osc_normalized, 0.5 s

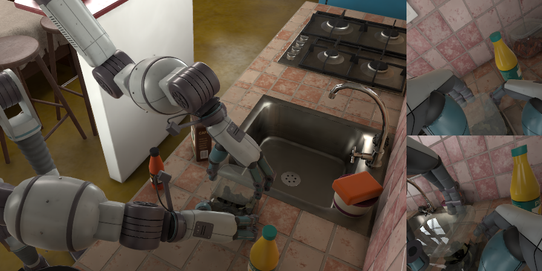R 708 319 827, -28 72 -64, 93 37 1, 100, tips 22 -2 154, 30 120 155, 5 116 154. L 696 349 910, 0 0 -100, -93 -37 0, 95, tips 22 -1 154, 29 -116 155, 6 -116 154. Camera 1048 -80 1559, -54 50 -67, 68 73 0

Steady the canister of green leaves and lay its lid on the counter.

[0.004, -0.001, 0.007, 0.000, 0.000, 0.000, -0.43, 0.000, 0.000, 0.000, 0.000, 0.000, 0.000, 0.000, 0.000, 0.000, 0.001, 0.001, 0.090, 0.000, 0.000, 0.000, -0.35, 0.000, 0.000, 0.000, 0.000, 0.000, 0.000, 0.000, 0.000, 0.000]
